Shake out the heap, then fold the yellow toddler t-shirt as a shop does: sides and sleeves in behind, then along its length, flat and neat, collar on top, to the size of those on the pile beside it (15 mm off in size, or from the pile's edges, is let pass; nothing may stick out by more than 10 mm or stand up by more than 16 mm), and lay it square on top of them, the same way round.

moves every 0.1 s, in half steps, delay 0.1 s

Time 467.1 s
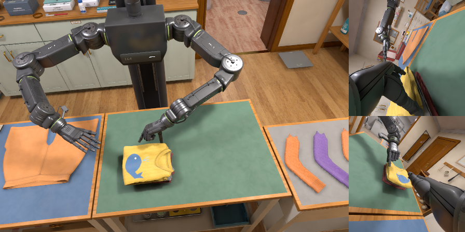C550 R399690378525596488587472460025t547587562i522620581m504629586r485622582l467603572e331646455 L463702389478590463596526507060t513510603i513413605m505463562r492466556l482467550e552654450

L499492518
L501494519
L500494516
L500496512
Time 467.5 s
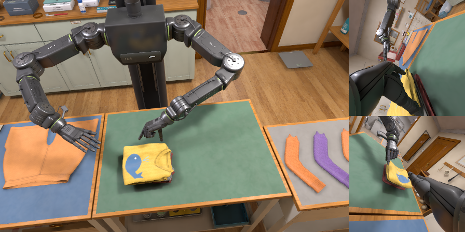C550 R399690378525596488587472460025t547587562i522620581m504629586r485622582l467603572e331646455 L463701391477590462596527507060t513510603i513413605m505463562r492466556l482467550e554653451

L501496507
hold
hold
hold
L506470501
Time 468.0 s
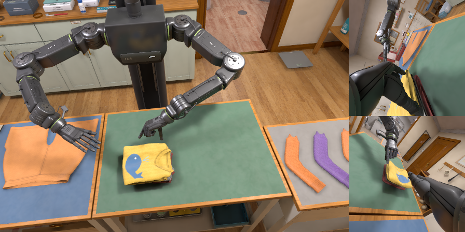C550 R399690378525596488587472460025t547587562i522620581m504629586r485622582l467603572e331646455 L463700392477590463596527507060t513510603i513413605m505463562r492466556l482467550e554653452

L511442501501500498500
L515434497504498497500e508460498
L517446494506496497500e503466495
L519462483509494496500
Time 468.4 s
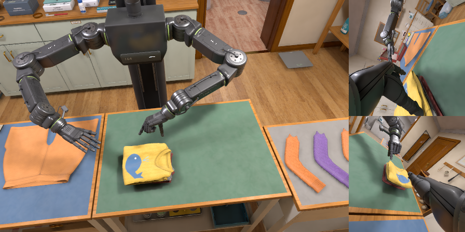C550 R399690378525596488587472460025t547587562i522620581m504629586r485622582l467603572e331646455 L465692392479591463596526507060t513510603i513413605m505463562r492466556l482467550e556649452

L522470473510492494500
L522476460510492494500
L525478447510492494500
L527480435512492495500
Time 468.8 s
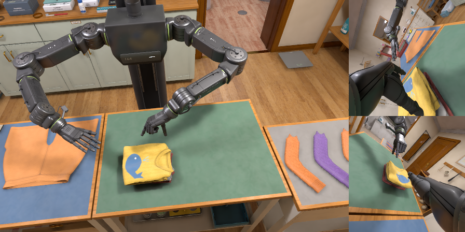C550 R399690378525596488587472460025t547587562i522620581m504629586r485622582l467603572e331646455 L469687386483593468597522513060t513510603i513413605m505463562r492466556l482467550e555645451

L530482425513492493500
L531484416511492492500
L534488407510490494500e446488456
L536490394510490494500
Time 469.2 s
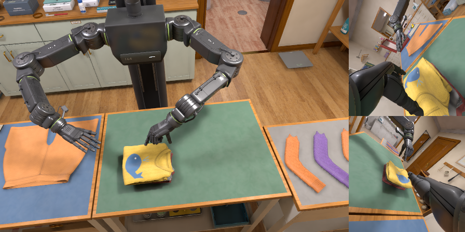C550 R399690378525596488587472460025t547587562i522620581m504629586r485622582l467603572e330646455 L474684373488596475597517519060t513510603i513413605m505463562r492466556l482467550e549644445

L537492392508492493500
L524496424506494494500
L513498464
hold
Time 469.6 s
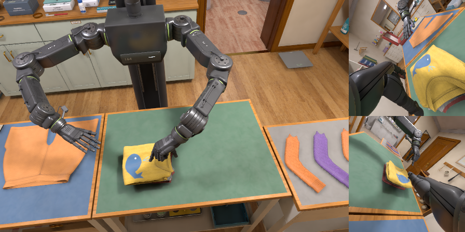C550 R399690378525596488587472460025t547587562i522620581m504629586r485622582l467603572e330646455 L479684357491598481596513524060t513510603i513413605m505463562r492466556l482467550e537643437

hold
hold
hold
hold
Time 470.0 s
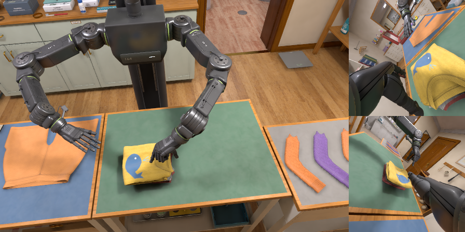C550 R399690378525596488587472460025t547587562i522620581m504629586r485622582l467603572e330646455 L480683356492598480596513525060t513510603i513413605m505463562r492466556l482467550e536643436

hold
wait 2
R528502491500498500500
R556508478499494497500 L502496501
R578512470499490497500
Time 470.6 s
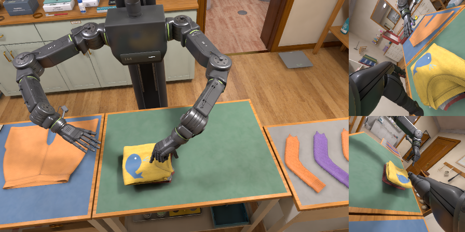C550 R400690378525596488587472460025t547587562i522620581m504629586r485622582l467603572e331646454 L480683356492598480596513525060t513510603i513413605m505463562r492466556l482467550e536643436

R581514470498490495500 L504494500
R580516471497490496500e549516445 L503494502
R579516473497490496500 L503492502
R578518475497490496500 L503492502
